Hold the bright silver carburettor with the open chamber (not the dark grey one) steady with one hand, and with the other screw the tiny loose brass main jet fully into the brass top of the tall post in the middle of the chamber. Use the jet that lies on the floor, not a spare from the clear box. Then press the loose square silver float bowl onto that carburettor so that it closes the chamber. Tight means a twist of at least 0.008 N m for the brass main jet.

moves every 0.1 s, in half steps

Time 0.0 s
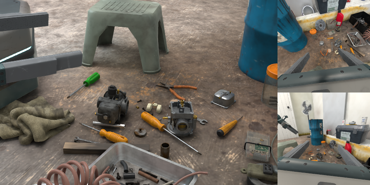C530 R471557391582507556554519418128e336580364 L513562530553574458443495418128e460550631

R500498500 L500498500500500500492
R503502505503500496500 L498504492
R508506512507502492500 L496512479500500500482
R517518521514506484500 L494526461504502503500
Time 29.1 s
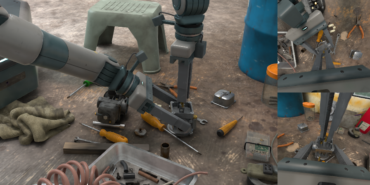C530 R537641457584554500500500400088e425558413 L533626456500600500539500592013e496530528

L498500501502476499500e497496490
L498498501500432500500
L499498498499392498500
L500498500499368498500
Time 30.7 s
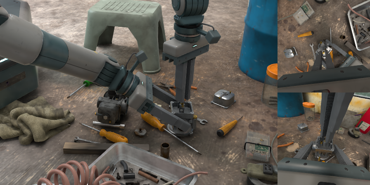C530 R537641457584554500500500400088e425558413 L533626456500600500429500430013e496526526

L500496500500360500500
L500496500500360500500
L500498500499360498500
L497498499500358500500
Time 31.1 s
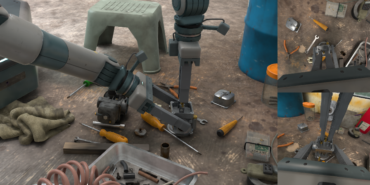C530 R537641457584554500500500400088e425558413 L533626456500600500512500401013e496524525

L497498499500358500500e496486487
L500496500500358500500
L500496500500358500500
L501496502500358500500
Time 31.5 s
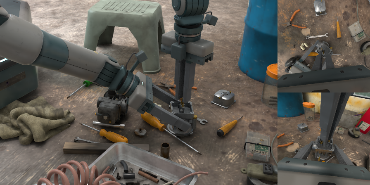C530 R537641457584554500500500400088e425558413 L533626456500600500575500433013e495521523

L500498500500360500500
L500498500500360500500
L498496501500384500500
L498498501500426500500
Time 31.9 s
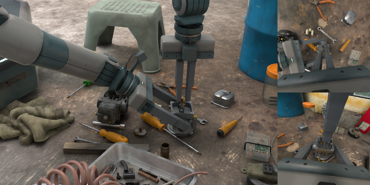C530 R537641457584554500500500400088e425558413 L533626456500600500599500512013e495519522

hold
hold
hold
hold
L498498501500500500494
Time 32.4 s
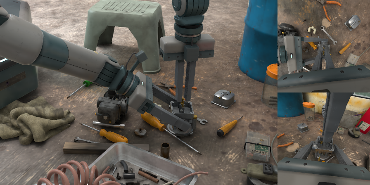C530 R537641457584554500500500400088e425558413 L533626456500600500598500521013e495519521

hold
hold
hold
L500496500499508498500
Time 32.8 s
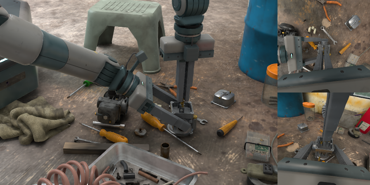C530 R537641457584554500500500400088e425558413 L533626456500600500598500521006e495519521

L500498500499546498500
L500498500502590499500
L500498500502622499500
L500498500502636499500
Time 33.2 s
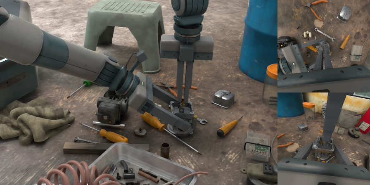C530 R537641457584554500500500400088e425558413 L533626456500600500598500481006e495520522

L500498500500640500500
L500498500500642500500
L500498500500642500500
L500498500500642500500
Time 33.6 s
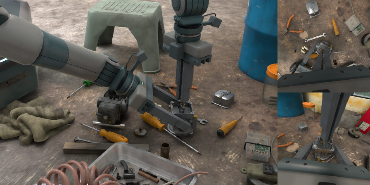C530 R537641457584554500500500400088e425558413 L533626456500600500562500421006e496523524

L500498500500640500500
L500498500500640500500e498508501
L500498500499640498500
L500498500499642498500
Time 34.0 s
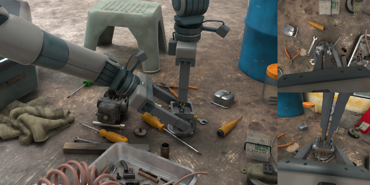C530 R537641457584554500500500400088e425558413 L533626456500600500485500401006e496524525

L500498500499642498500
L500498500502642499500
L500496500502642499500
L500496500502640499500
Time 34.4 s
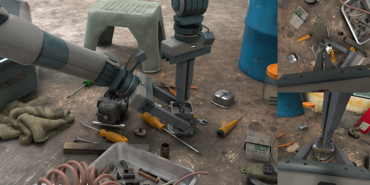C530 R537641457584554500500500400088e425558413 L533626457500600500417500444006e496526526

L500496500500640500500
L500496500500640500500
L499496498500642500500
L499496498500642500500
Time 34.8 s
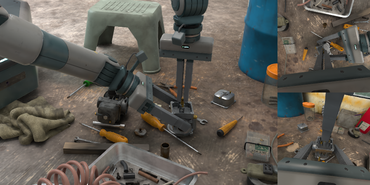C530 R537641457584554500500500400088e425558413 L533626457500600500402500522006e496528527

L499496498500642500500
L500498500502642499500e498506492
L500496500502640499500
L500496500502640499500
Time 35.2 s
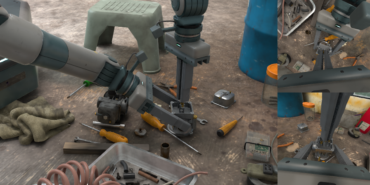C530 R537641457584554500500500400088e425558413 L533626457501600500458500591006e496529527

L500496500500640500500
L500496500500634500500
L500496500500596500500
L500496500502552499507
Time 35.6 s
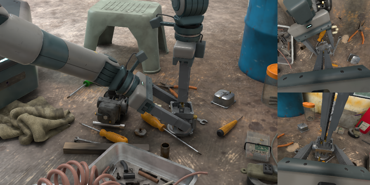C530 R537641457584554500500500400088e425558413 L533626457500600500532500595006e496530528

hold
hold
hold
L498500501500494500500
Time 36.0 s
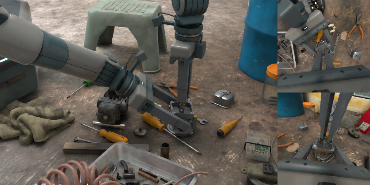C530 R537641457584554500500500400088e425558413 L533626456500600500539500592013e496530527

L497500499500456500500
L497498499498412501500
L500498500498376501500
L500496500499362498500e499492494
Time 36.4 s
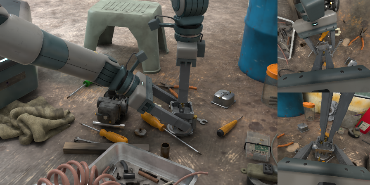C530 R537641457584554500500500400088e425558413 L533626456500600500511500599013e496530527

L500498500500360500500
L497496499500360500500
L499498503498358501500
L501496502499358498500
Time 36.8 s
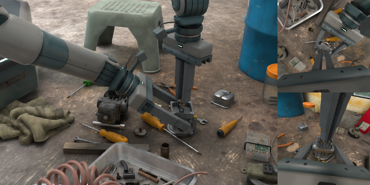C530 R537641457584554500500500400088e425558413 L533626456500600500428500569013e496528527

L501498502499358498500
L500496500500360500500
L499498498498360501500e497494495
L499498498498358501500
